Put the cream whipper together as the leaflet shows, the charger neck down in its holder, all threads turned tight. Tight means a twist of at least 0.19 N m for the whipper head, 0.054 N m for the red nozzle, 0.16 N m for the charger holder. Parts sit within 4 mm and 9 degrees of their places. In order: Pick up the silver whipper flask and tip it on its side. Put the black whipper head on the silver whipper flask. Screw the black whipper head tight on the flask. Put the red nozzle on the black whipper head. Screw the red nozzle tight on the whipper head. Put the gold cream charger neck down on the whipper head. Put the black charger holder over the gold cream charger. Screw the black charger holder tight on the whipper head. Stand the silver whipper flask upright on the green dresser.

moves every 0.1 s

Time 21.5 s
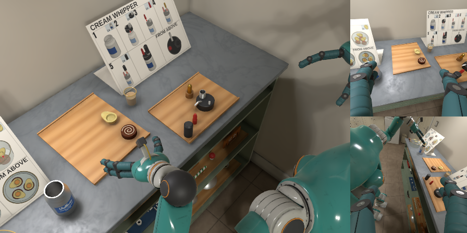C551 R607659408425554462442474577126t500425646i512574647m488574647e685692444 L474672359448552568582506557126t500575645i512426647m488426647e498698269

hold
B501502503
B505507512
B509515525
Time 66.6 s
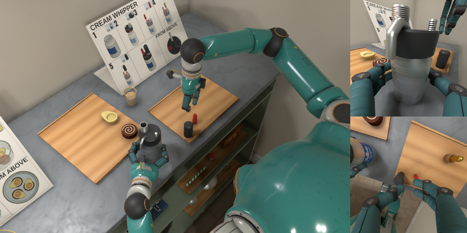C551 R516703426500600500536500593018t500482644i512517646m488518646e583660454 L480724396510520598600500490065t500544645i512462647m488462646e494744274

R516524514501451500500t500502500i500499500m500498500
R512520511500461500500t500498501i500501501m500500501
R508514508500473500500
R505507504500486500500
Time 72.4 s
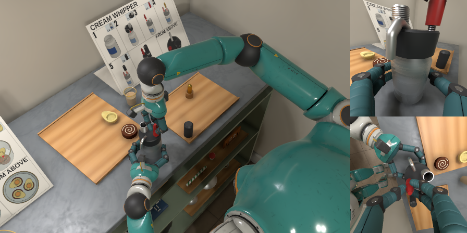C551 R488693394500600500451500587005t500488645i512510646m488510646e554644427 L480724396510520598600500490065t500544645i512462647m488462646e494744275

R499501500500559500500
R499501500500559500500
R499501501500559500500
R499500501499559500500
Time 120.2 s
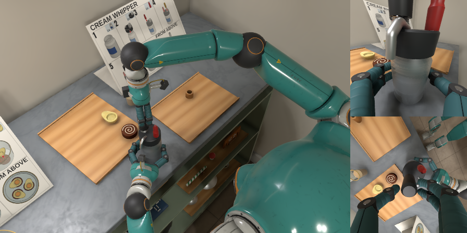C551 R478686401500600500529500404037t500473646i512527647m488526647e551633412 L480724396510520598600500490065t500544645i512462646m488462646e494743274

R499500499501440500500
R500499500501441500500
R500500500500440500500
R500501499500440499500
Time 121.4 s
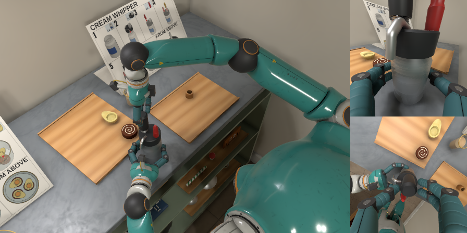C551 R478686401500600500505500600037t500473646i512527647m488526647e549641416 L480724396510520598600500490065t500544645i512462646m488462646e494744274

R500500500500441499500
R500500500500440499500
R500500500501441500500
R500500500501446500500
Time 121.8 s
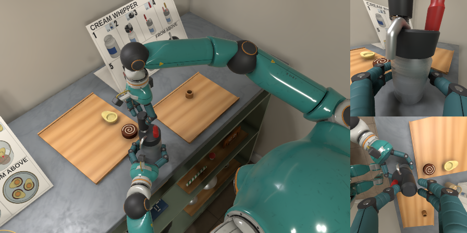C551 R478686401500600500425500567037t500473646i512527647m488526647e549643417 L480724396510520598600500490065t500544645i512462646m488462646e494744274

R500500500500456500500
R500500500500470500500t500506500i500491500m500492500
R500500500500486500500i500489500m500489500
R500500500t500506500i500493500m500495500
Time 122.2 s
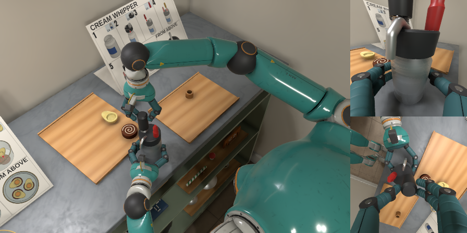C551 R478686401500600500404500527031t500476646i512523647m488523647e549643417 L480724396510520598600500490065t500544645i512462646m488462646e494744274

Rt500502499i500498499
Rt500506498i500496498m500497499
Rt500510496i500492497m500493497
Rt500512496i500490497m500491497
R500500500500507500500
R500500500500519500500
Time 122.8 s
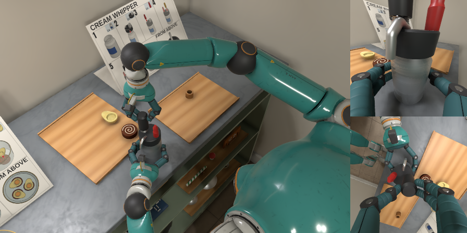C551 R478686401500600500404500528025t500478645i512520647m488520646e549644417 L480724396510520598600500490065t500544645i512462646m488462646e494744274

R500500500500533500500
R500500500500547500500e501494498
R500500500500556500500
R500500500499559500500
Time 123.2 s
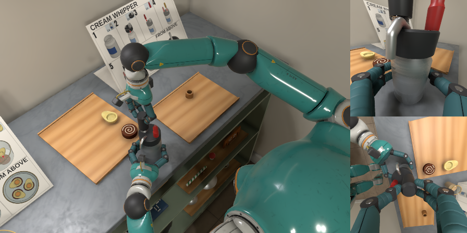C551 R478686401500600500434500575025t500478645i512520647m488520646e549642416 L480724396510519598600500490065t500544645i512462646m488462646e494744274

R499500500499559501500
R499500500500559500500
R500500500500559500500
R500500500500560500500
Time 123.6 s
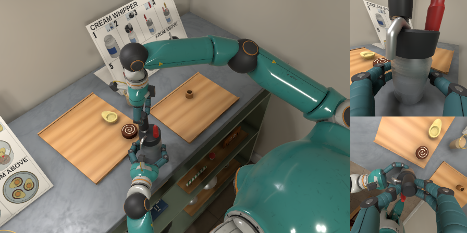C551 R478686400500600500516500599025t500478645i512520647m488520646e549640415 L480724396510520598600500490065t500544645i512462646m488462646e494744274

R500500501499559501500
R499500501500559501500e503491497
R500500501500559500500
R500500500499559500500
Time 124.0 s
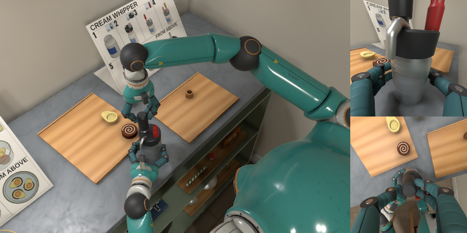C551 R478686401500600500591500541025t500478645i512520647m488520646e550637414 L480724396510520598600500490065t500544645i512462646m488462646e494744274

R500500501499559500500
R500500501500559500500
R500500501500559501500
R500500501500559501500
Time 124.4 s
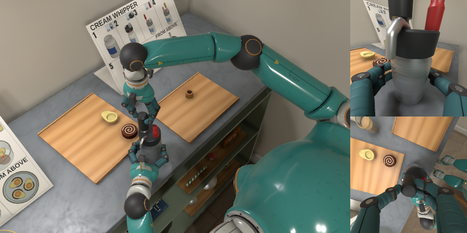C551 R477686401500600500590500455025t500478645i512520647m488520646e551635413 L480724396510520598600500490065t500544645i512462646m488462646e494744274

R500500501500560500500
R500500500499559500500
R500499501500559501500
R501499501500559501500
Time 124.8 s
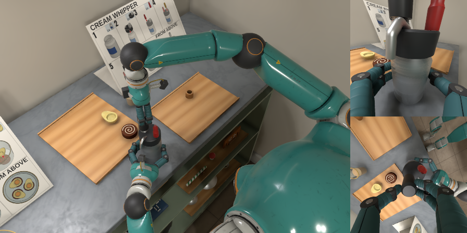C551 R478686401500600500522500402025t500478645i512520647m488520646e551633412 L480724396510520598600500490065t500544645i512462646m488462646e494744274

R500500500500554500500
R500500500499544500500
R500499500500529500500t500506498i500495499m500496499e503494495
R500499501500514500500t500501500i500499500m500499500
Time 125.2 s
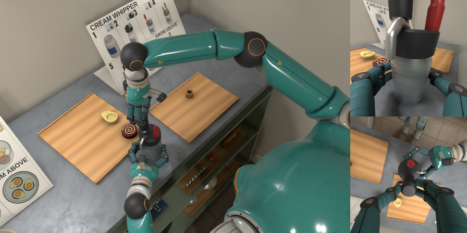C551 R478686401500600500458500409025t500478645i512520647m488520647e552631410 L480724396510520598600500490065t500544645i512462646m488462646e494744274

Rt500499500i500501500m500501500
Rt500497500i500502500m500502500
Rt500496500i500504500m500504500
Rt500495500i500506500m500505500
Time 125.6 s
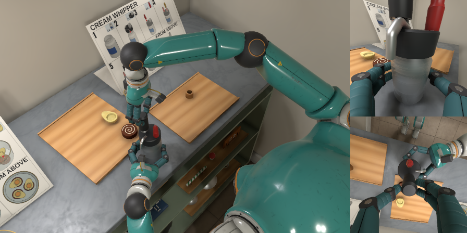C551 R478686401500600500455500411030t500476646i512522647m488522647e552630410 L480724396510520598600500490065t500544645i512462646m488462646e494744275

Rt500498500i500505499
Rt500499500i500502500
R500501500500499500500i500500499
R500501499500488500500
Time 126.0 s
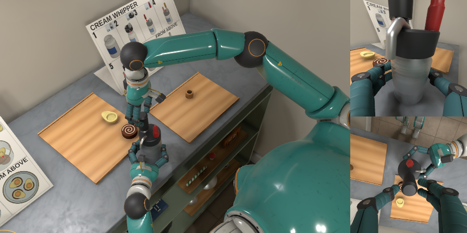C551 R478686401500600500456500410037t500472646i512527647m488526647e552631410 L480724396510520598600500490065t500544645i512462646m488462646e494744274

R500500499500474500500
R500500500500459500500
R499500500500448500500
R499500500501443500500
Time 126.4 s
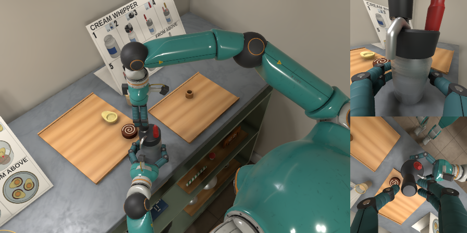C551 R478686401500600499511499401037t500472646i512526646m488527647e551633412 L480724396510520598600500490065t500544645i512462646m488462646e494744275

R500500500501441500500
R500501500501441499500
R500501500501441499500
R499500499500441500500
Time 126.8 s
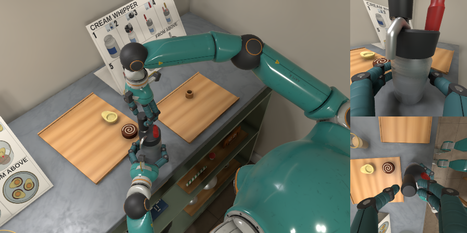C551 R478686401500600500584500445037t500472646i512526646m488527647e550635413 L480724396510520598600500490065t500544645i512462646m488462646e494744274

R500500500500441500500
R500500500500441500500
R500500499500441500500
R500500499501441500500
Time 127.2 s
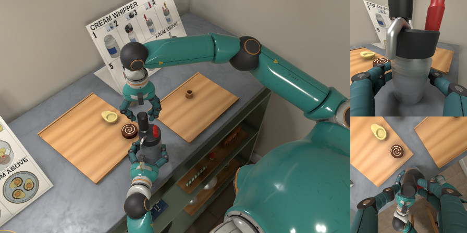C551 R478686401500600499595500530037t500472646i512526646m488527647e550638415 L480724396510520598600500490065t500544645i512462646m488462646e494744274

R500500499501441500500
R500501499501441499500
R500501500500442499500e498502499
R500500500500441500500
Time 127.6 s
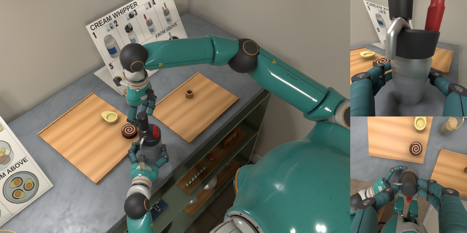C551 R478686400501600500538500593037t500472646i512526646m488527647e549640415 L480724396510520598600500490065t500544645i512462646m488462646e494744275

R501499500500441500500
R501500500500441500500
R500500500500441500500
R500500501501441500500
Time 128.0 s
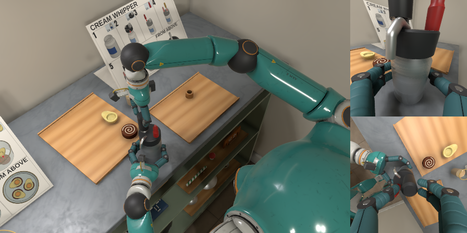C551 R478686400500600500452500588037t500472646i512526646m488527647e549642417 L480724396510520598600500490065t500544645i512462646m488462646e494744275

R500500501501442500500
R500500500500451500500
R500500500500463499500t500504500i500497501m500496500
R500501500500479499500t500511500i500489501m500489500
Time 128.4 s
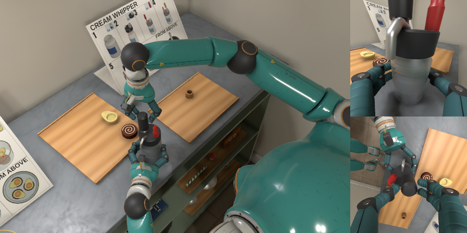C551 R478686401500600500408500539037t500472646i512526646m488527647e549643417 L480724396510520598600500490065t500544645i512462646m488462646e494744275

R500501500500493500500t500504499i500498500m500497499
Rt500501500i500497500m500497500
Rt500504499i500496499m500496499
Rt500509497i500492498m500493498
Rt500513496i500490497m500490497
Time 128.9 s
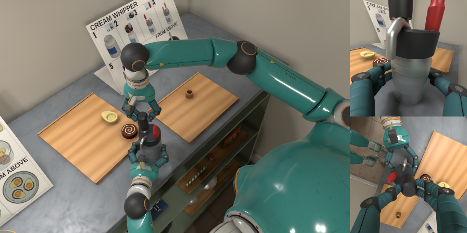C551 R478686401500600500404500528026t500478646i512520647m488521647e549643417 L480724396510520598600500490065t500544645i512462646m488462646e494744275

R500500500500502500500t500513496
R500500500500512500500
R500500500500526500500
R499500500500541500500
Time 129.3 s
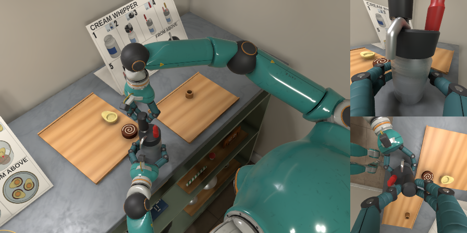C551 R478686401500600500415500552025t500479645i512520647m488521647e549643417 L480724396510520598600500490065t500544645i512462646m488462646e494744275

R499500500500553500500
R499500500500558500500
R500500500500559501500
R500500500500559501500e502493499
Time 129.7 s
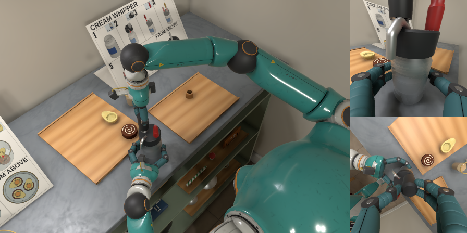C551 R478686400500600500484500599025t500479646i512520647m488521647e549642416 L480724396510520598600500490065t500544645i512462646m488462646e494744275

R500499501499559500500
R499500501499559500500
R499500500500559501500
R500499500500559500500
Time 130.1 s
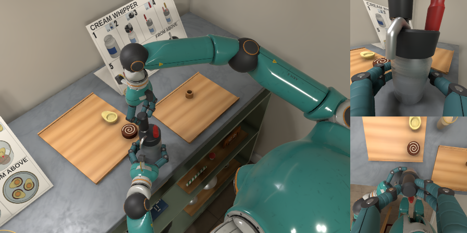C551 R477686400500600500566500575025t500479646i512520647m488520647e550640415 L480724396510520598600500490065t500544645i512462646m488462646e494744274

R500499501500559500500
R500500500500559500500
R500500500500559501500e502491498
R500499501499559501500
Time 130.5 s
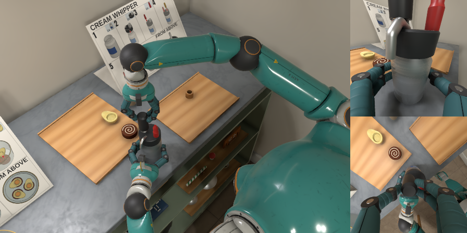C551 R477687401500600500600500497025t500479646i512520647m488520647e550637414 L480724396510519598600500490065t500544645i512462646m488462646e494744274

R501499501499559500500
R501499500500559500500
R500499500500560500500
R500500500500559500500
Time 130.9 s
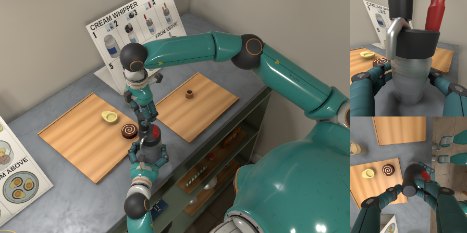C551 R478687401500600500560500420025t500479646i512520647m488520647e551635413 L480724396510520598600500490065t500544645i512462646m488462646e494744274

R500500500500559501500
R501499500500558501500
R501499500499557500500e503492495
R500499500499549500500
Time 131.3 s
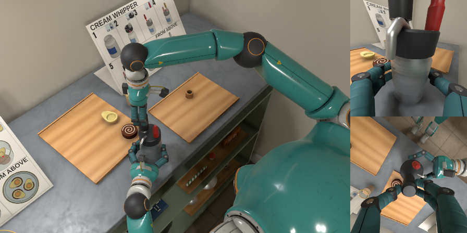C551 R478687401500600500489500401025t500479646i512520647m488520647e551632412 L480724396510520598600500490065t500544645i512462646m488462646e494744274

R500499500500538500500t500509497i500493498m500493498
R500499500500522501500t500504499i500497499m500497499
Rt500499500i500501500m500501500
R500499500500501500500t500498500i500502500m500502500
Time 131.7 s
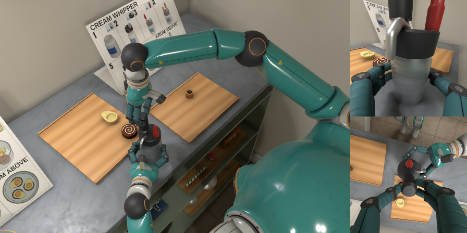C551 R478687401500600500454500411028t500477646i512521647m488522647e552631411 L480724396510520598600500490065t500544645i512462646m488462646e494744274

Rt500497500i500503500m500503500
Rt500496500i500504500m500504500
Rt500496500i500505500m500504500
Ri500503500
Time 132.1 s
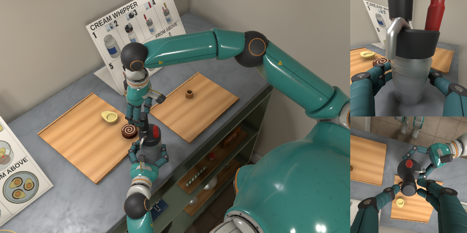C551 R478686401500600500454500411036t500473646i512526647m488526647e552631410 L480724396510520598600500490065t500544645i512462646m488462646e494744275

hold
R500501500500494500500
R500501500500482500500
R500500501500467500500
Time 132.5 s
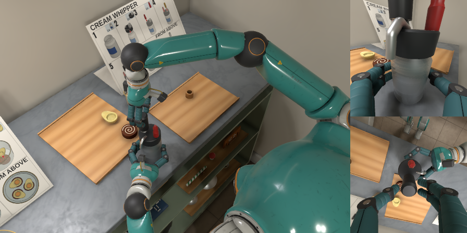C551 R478687401500600500471500404038t500472646i512526647m488526647e552631411 L480724396510520598600500490065t500544645i512462646m488462646e494744275

R500500500500452499500
R499500500501444499500
R499500500501442500500
R499500500500441500500
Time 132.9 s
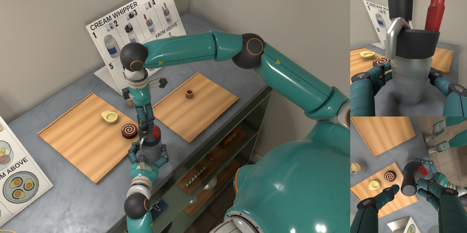C551 R478686401500600500551500414038t500472646i512526647m488526647e551634413 L480724396510520598600500490065t500544645i512462646m488462646e494744275

R500501500500440500500
R500500499501440500500
R500500500501441500500
R500500499500441499500
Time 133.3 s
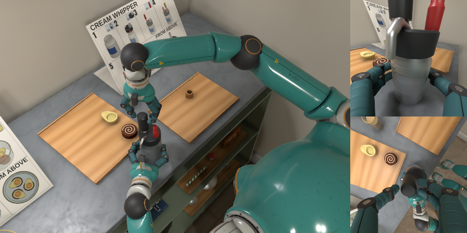C551 R478686401500600500599500486038t500472646i512526647m488526647e550637415 L480724396510520598600500490065t500544645i512462646m488462646e494744275

R499500499500441499500
R499500499501441500500e499501500
R500500500501442500500
R501500500500441500500
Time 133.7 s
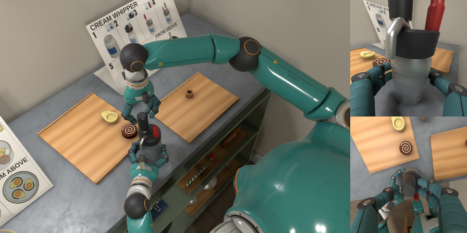C551 R477686401500600500581500559038t500472646i512526647m488526647e550638415 L480724396510520598600500490065t500544645i512462646m488462646e494744275

R501500500500440500500
R500500500500441500500
R500500500500441499500
R500501500501441499500
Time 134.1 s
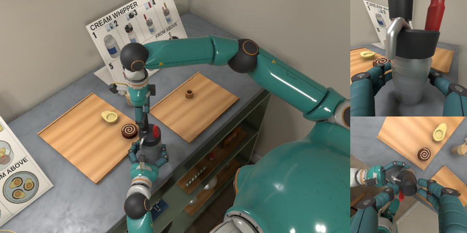C551 R478686401500600500493500600038t500472646i512526647m488526647e549641416 L480724396510520598600500490065t500544645i512462646m488462646e493744275

R500501500501441500500
R501500500500441500500
R501500501500441500500
R500500501500446500500
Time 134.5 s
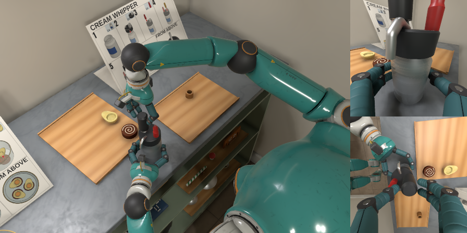C551 R478687401500600500419500559038t500472646i512526647m488526647e549643417 L480724396510520598600500490065t500544645i512462646m488462646e493744275

R500500500500456500500
R500500500500470499500t500506500i500494500m500492500
R500500500m500489500
R500500500500497500500t500506500i500494500m500494500
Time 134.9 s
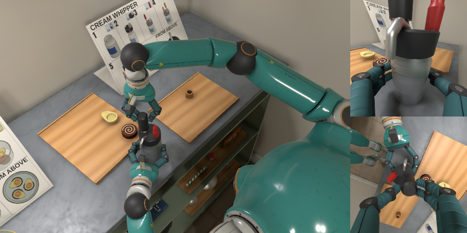C551 R478686401501600500404501527029t500476646i512523647m488521647e549644417 L480724396510520598600500490065t500544645i512462646m488462646e493744275

Rt500507499i500494499m500499499
Rt500505498i500496498m500495498
Rt500513495i500490496m500487496
Rt500519492i500485494m500482494
R500500500500506500500i500485495
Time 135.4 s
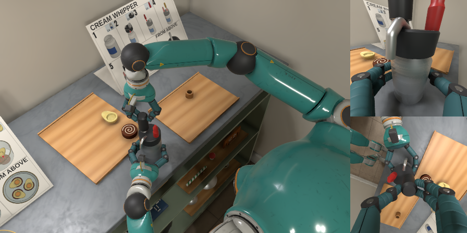C551 R478687401500600500404500527024t500479645i512520646m488519647e549644417 L480724396510520598600500490065t500544645i512462646m488462646e494744275

R500500500500519500500m500484495
R500499499500534500500
R499499499500548500500
R499500500500556500500
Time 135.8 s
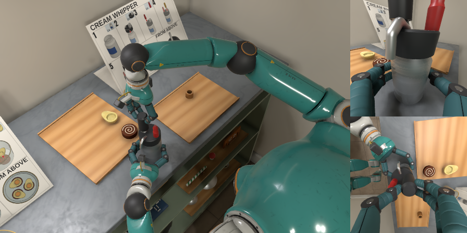C551 R478687401500600500434500575023t500479645i512520646m488519647e549643417 L480724396510520598600500490065t500544645i512462646m488462646e494744275

R500500500500559501500e502492499
R499499500500559501500t500520492i500485495m500483494
R499499500499560500500t500523490i500483494m500481493
R499500500499560500500t500520492i500485495m500483494
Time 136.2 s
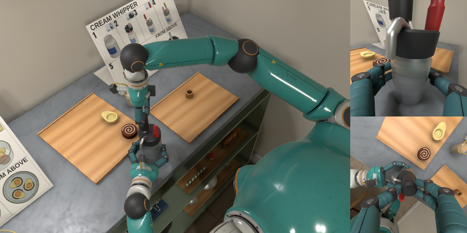C551 R478687400501600500517500599023t500479645i512519646m488519647e549641416 L480724396510520598600500490065t500544645i512462646m488462646e494744275

R499500501500559501500t500523490i500483494m500481493
R500499501500560501500t500525488i500481493m500479491
R500499501500560500500
R499499501499560500500
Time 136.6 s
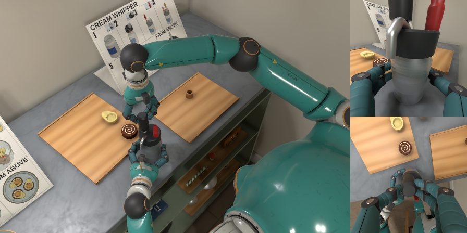C551 R478687401500600500587499548023t500479645i512519646m488518647e550639415 L480724396510520598600500490065t500544645i512462646m488462646e494744275

R499499500500559501500
R500499501500559501500t500522490i500483494m500481493
R500499501499559500500t500525489i500482493m500479492e501491498
R500499501499560500500
